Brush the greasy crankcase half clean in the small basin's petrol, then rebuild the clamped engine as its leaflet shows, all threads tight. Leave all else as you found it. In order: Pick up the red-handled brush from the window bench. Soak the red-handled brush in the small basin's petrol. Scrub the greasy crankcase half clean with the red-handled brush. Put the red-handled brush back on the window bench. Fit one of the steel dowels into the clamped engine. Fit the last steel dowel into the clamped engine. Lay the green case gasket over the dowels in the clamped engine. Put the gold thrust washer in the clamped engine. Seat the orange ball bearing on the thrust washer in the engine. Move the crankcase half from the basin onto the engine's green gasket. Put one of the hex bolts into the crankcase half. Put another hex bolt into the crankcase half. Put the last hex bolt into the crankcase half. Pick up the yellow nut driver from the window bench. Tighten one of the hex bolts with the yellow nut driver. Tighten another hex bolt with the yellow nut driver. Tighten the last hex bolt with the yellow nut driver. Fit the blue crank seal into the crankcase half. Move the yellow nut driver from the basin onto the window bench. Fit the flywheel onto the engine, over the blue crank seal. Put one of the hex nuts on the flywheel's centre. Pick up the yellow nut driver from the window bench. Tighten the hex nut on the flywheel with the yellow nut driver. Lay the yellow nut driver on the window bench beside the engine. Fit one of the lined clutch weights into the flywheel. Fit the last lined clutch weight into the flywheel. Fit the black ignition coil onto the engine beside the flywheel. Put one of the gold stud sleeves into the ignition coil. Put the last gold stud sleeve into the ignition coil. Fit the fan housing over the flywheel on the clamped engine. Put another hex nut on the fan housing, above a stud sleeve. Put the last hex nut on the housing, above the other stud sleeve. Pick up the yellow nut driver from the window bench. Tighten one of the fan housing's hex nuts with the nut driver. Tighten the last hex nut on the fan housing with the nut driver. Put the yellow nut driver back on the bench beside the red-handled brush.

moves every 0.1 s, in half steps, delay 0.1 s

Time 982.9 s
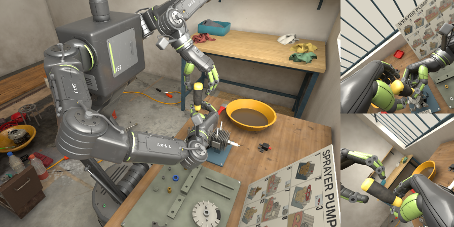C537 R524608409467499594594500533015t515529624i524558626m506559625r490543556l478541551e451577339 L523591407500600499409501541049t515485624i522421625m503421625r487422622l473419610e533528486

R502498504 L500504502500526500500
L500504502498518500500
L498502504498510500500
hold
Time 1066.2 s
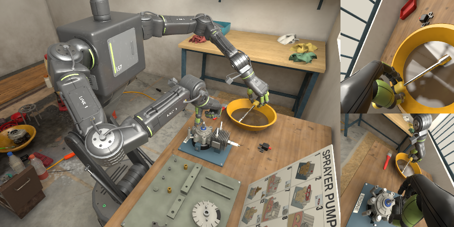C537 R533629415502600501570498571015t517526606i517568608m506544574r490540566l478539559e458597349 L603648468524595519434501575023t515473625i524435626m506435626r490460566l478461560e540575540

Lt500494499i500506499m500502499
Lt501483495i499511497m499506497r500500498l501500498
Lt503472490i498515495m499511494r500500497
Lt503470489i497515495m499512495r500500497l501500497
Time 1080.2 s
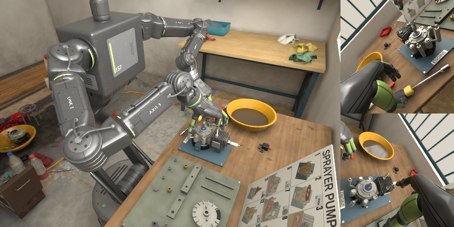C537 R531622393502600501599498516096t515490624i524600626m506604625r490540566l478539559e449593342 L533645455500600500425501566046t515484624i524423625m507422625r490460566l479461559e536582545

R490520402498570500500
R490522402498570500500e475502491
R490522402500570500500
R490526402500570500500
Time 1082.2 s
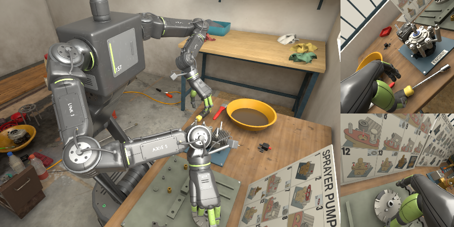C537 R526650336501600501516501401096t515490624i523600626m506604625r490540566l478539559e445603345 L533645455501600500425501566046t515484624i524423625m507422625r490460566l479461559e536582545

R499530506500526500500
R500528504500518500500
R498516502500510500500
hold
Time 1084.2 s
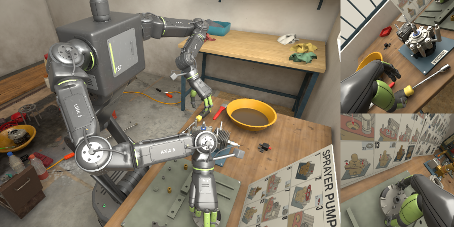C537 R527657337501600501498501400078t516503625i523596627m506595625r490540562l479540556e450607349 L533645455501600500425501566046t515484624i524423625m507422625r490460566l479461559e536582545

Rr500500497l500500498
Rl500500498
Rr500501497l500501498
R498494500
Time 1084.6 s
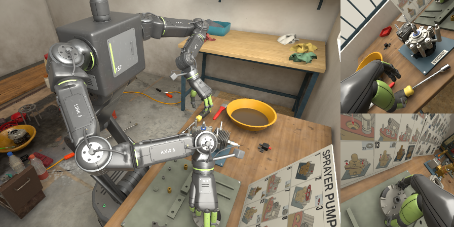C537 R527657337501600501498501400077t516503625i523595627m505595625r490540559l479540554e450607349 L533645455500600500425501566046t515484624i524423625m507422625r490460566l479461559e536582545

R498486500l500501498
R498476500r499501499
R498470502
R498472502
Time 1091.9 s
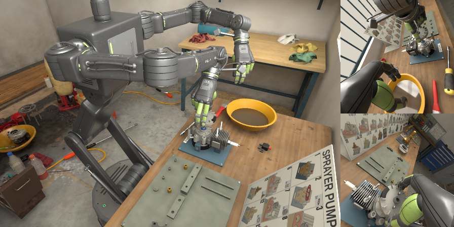C537 R533624416500600501456501410077t515503625i524595627m506595625r490543556l478542551e492563385 L572611464501600499499501600046t515484624i524423625m507422625r490460566l479461559e534564552

R493520505
R496518502
R498510500
hold
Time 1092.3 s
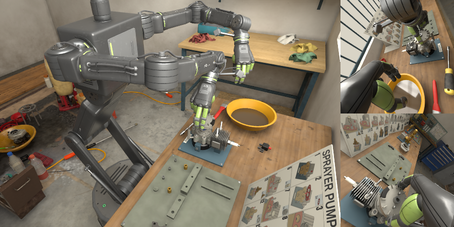C537 R532629417500600501456501410077t515503625i524595627m506595625r490543556l478542551e493565386 L572611464501600499499501600046t515484624i524423625m507422625r490460566l479461559e534564552

hold
Rt501528498
R496498500500500502500
hold
R498500500
hold
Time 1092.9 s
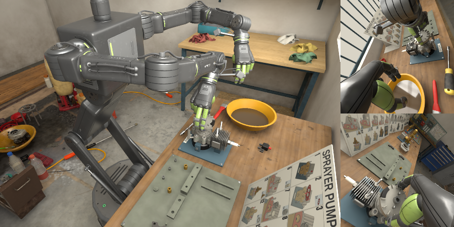C537 R532630417499600501456501410077t515503625i524595627m506595625r490543556l478542551e493566386 L572611464501600499499501600046t515484624i524423625m507422625r490460566l479461559e534564552

R496498500
R496498500
R496500500
hold
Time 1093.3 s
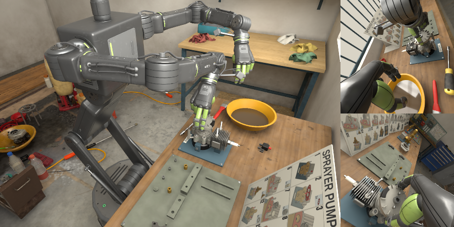C537 R532630417499600501456501410077t515503625i524595627m506595625r490543556l478542551e493566386 L572611464501600499499501600046t515484624i524423625m507422625r490460566l479461559e534564552

R498498498
R498498498
hold
R496498500
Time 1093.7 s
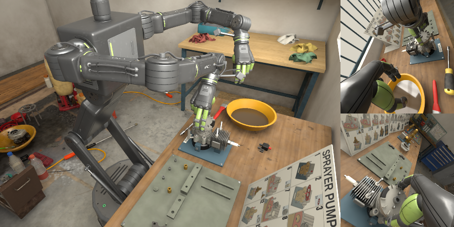C537 R532631417499600501456501410077t515503625i524595627m506595625r490543556l478542551e493567386 L572611464501600499499501600046t515484624i524423625m507422625r490460566l479461559e534564552

hold
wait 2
R496506500
R496518500
R498520500e503524508
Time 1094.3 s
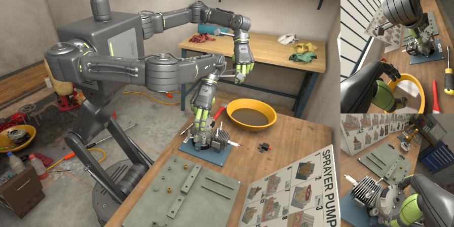C537 R532631417499600501456501410077t515503625i524595627m506595625r490543556l478542551e493567386 L572611464501600499499501600046t515484624i524423625m507422625r490460566l479461559e534564552

R498514502e503524508
R496506502500498500500e500514502
Re502504504
hold
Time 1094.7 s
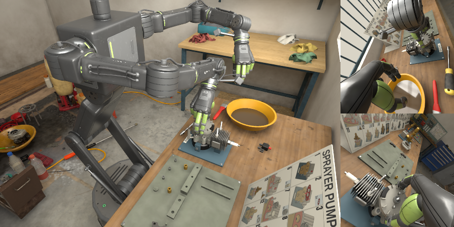C537 R532636417499600501457500410077t516503625i524595627m506595625r490543556l478542551e493571387 L572611463501600499499501600046t515484624i524423625m507422625r490460566l479461559e534563552

hold
Rt500521499i499493501m500485499
R498498500t500507500i500498500m500495500
Rt500499500i500501500m500501500
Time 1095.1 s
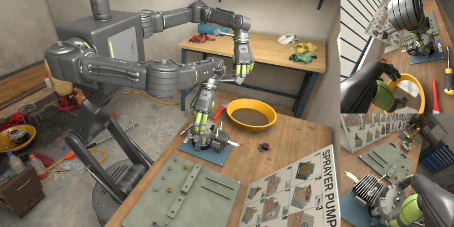C537 R532635417498600501457500410077t516503625i524596627m506595625r490543556l478542551e493571387 L572611464501600499499501600046t515484624i524423625m507422625r490460566l479461559e534563552

Rt500497500i500503500m500503500
Rt500495500m500504500
Rt499491500i500505499m500506500r500498503l500498503
Ri500506498m500504500r500497504l500499503
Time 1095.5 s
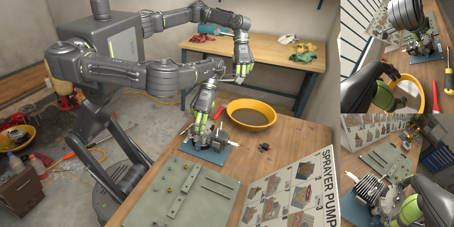C537 R532635417498600501457500410085t516499625i524599627m506599625r490543556l478542551e493571387 L572611464501600499499501600046t515484624i524423625m507422625r490460566l479461559e534563552

Ri500506498r500500505l501498506
Ri500502499r500500503l501500504
Ri500498501r500500502l500500503
Rr500500502l500500502
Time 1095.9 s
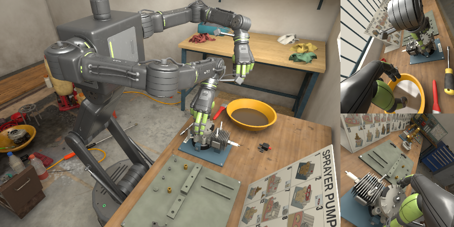C537 R532635417498600501457500410096t515492624i524605625m506603625r490541561l479540556e493571387 L572611464501600499499501600046t515484624i524423625m507422625r490460566l479461559e534563552

Rr500500502
Rr500500502
R496496500r500500502l500500501
R496482500
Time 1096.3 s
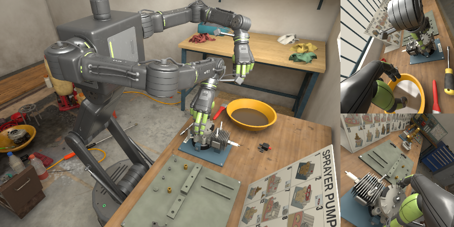C537 R532635417498600501457500410096t515492624i524602625m506603625r490541564l478540558e493571387 L572611464501600499499501600046t515484624i524423625m507422625r490460566l479461559e534563552

R496466498r500499501l501499501
R496460498r500499501
R496466500
R498480500
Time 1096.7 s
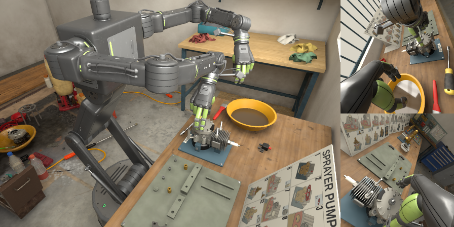C537 R532629417499600501457500410096t515492624i524602625m506603625r490540566l479539560e493567386 L572611464501600499499501600046t515484624i524423625m507422625r490460566l479461559e534563552

R498492500
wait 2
Rt500499500m500499500
Ri498501500m499485499
Rt500498499i495502499m499461486
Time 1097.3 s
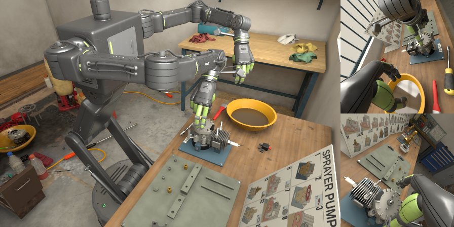C537 R532627417498600501457500410096t515491624i524602625m506602625r490540566l479539560e493565386 L572611464501600499499501600046t515484624i524423625m507422625r490460566l479461559e534563552

Rt500497499i493503498m500448464
Ri494503498m501462454
Rm501483467
hold
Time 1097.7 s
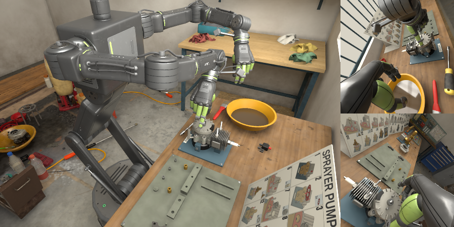C537 R532627417498600501457500410071t515488623i517602625m505547590r490540566l479539560e493565386 L572611464501600499499501600046t515484624i524423625m507422625r490460566l479461559e534563552

Rm500499496
hold
hold
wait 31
R486482484498482500500t500504501i500499500
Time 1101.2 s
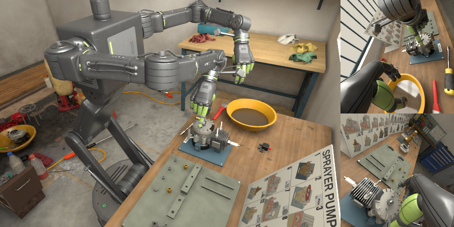C537 R532627417498600501457500410069t515488623i515601625m506543575r490540566l479539560e493565386 L572611464501600499499501600046t515484624i524423625m507422625r490460566l479461559e534563552

R473472469498462500500t500516501i500489500e482450460
R461486454498448498500t500516500e471424449
R452508443498440500500t500512496i500493498e464434442
R448518440498436502500t500509490i500491487e457460433
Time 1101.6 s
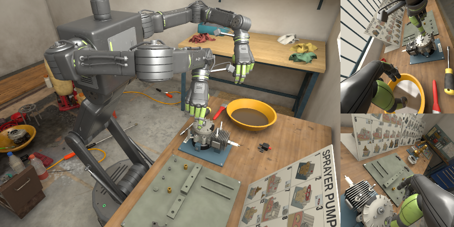C537 R526625410500600499487499401048t515504624i515590626m506543575r490540566l479539560e489555378 L572611464501600499499501600046t515484624i524423625m507422625r490460566l479461559e534563552

R448522440498434500500t500511484i500489482e449476426
R448524442498436500500t501510487i501491486e442494420
R448524442498436500500t501512492i501491494e432502417
R448526442498436500500t501510497i501490499
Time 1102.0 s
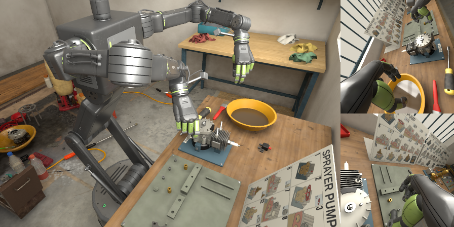C537 R515630396502600497537497407028t516517608i516577608m506543575r490540566l479539560e477549362 L572611464501600499499501600046t515484624i524423625m507422625r490460566l479461559e534563552

R448524442500436498500t501508499i501494499
R447526444500436498500t500502499i500498499m500500498r500500499l500500499e379526409
R449530447500434498500t500498500i501495500m500500499r500500501l500501500e350554410
R451536447500434498500t500501500i500498500l500501500e329566426
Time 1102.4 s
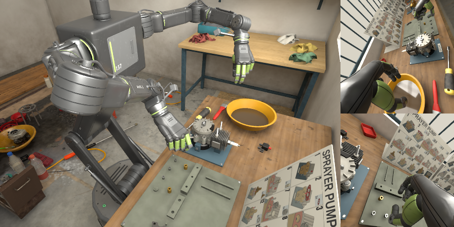C537 R504636384504600498577495437016t517526606i517569607m506543574r490540565l479539559e456552343 L572611464501600499499501600046t515484624i524423625m507422625r490460566l479461559e534563552

R453540449500436498500t500504499i501492498m500500499r500500499l500500499e320564449
R457550453500436498500t500503500i500498500m500500501r499500500l500499500e333560477 Le502498496
R466556458500438496500t500501500i500498500m500500501r499500500e370548497 Le502496496
R479558474500452496500t501507498i501494498m500500498r500501498l500500499e425538504
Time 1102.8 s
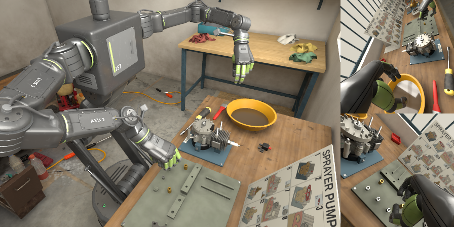C537 R495646373507600500598493481011t517528606i518564607m506543574r490540566l479539559e419565331 L572611463501600499499501600046t515484624i524423625m507422625r490460566l479461559e534563552

R491552487500468498500t500501500i500498500m500501500r501500500l501500500e474528503
R499532494500484500500t500500501i499502501e494518501
R500510498i499504502l500500501e500506500
Rm500500501
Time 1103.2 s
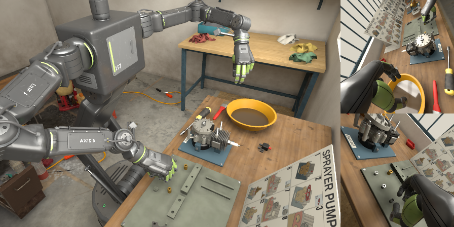C537 R493655370508600501600492502009t517530606i518563607m506544573r491540566l479539559e409572332 L572611463501600499499501600046t515484624i524423625m507422625r490460566l479461559e534562552

Ri500501500
hold
hold
R502498500
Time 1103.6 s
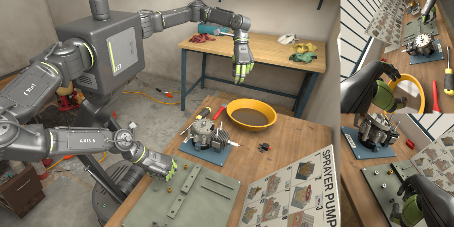C537 R493655370508600501600492502009t517530606i518564608m506544574r491540566l478539560e409572332 L572610463501600499499501600046t515484624i524423625m507422625r490460566l479461559e534562552

hold
hold
hold
R500510504
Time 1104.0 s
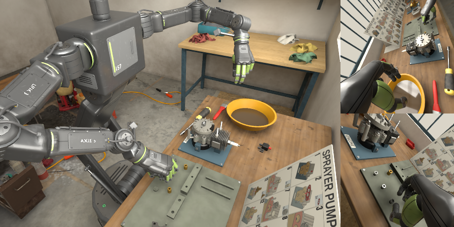C537 R494655370508600501600492502010t517530606i518564608m506544574r491540566l478539560e409572332 L572611463501600499499501600046t515484624i524423625m507422625r490460566l479461559e534562552

R501524506
R500526504
R498520502
R498510502
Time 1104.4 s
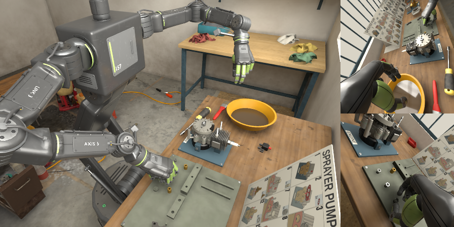C537 R494660371508600501600492502010t517530606i518564608m506544574r491540566l478539560e411574332 L572611463501600499499501600046t515484624i524423625m507422625r490460566l479461559e534562552

hold
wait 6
R498500498t501500500
hold
hold
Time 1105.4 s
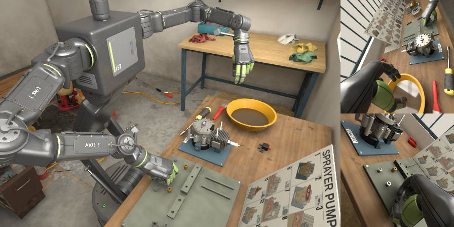C537 R494661371508600501600492502009t517530606i518564608m506544574r491540566l478539560e412575332 L572610463501600499499501600046t515484624i524423625m507422625r490460566l479461559e534562552

Rt500499500
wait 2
Rt500504501i501495500
hold
Ri500495500
Rt500502500i500495500
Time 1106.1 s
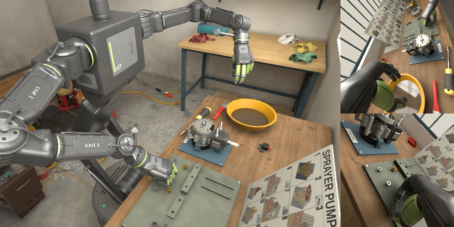C537 R494661371508600501600492502004t518533606i519560608m506544574r491540566l478539560e412575332 L572610463501600499499501600046t515484624i524423625m507422625r490460566l479461559e534562552

Rt499502500i500495500
Rt500502500i501495500
Rt500499499i500499499
Rt500501499i500498498m500500499r499500499l500500499
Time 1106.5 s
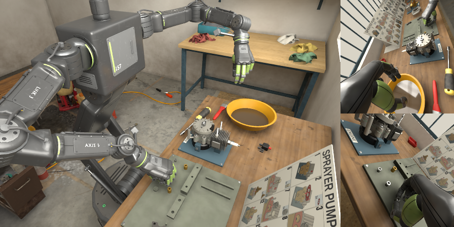C537 R494661371508600501600492502001t518534606i519556609m506544574r491540566l478539560e412575332 L572611463501600499499501600046t515484624i524423625m507422625r490460566l479461559e534562552

Rt501503498i501496497m500500497r500500497l501500497
Rr500500497
Rt501504498i501496498m500500497r500500497l501501497
Rt500504499m500500497r500500497
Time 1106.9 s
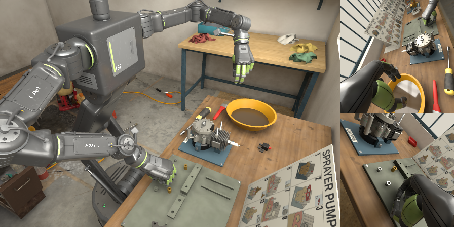C537 R494661371508600501600492502000t518535605i519556607m506544571r490540563l479539557e412575332 L572611463501600499499501600046t515484624i524423625m507422625r490460566l479461559e534562552

Rm500500497r500500497l500500498
Ri500495498m500500497r500500497l500500498
Rm500500497r500500497l500500498
R498494500
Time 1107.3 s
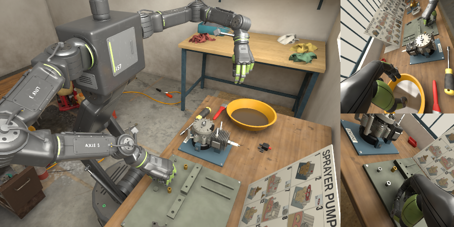C537 R494661371508600501600492502000t518535606i519555608m506544567r490540559l479540554e412575332 L572610463501600499499501600046t515484624i524423625m507422625r490460566l479461559e534562552

R498486500m500500497r500501498l500501498
R498478502
R498472502
R498476500i501496498m500501498r499501499l500501499
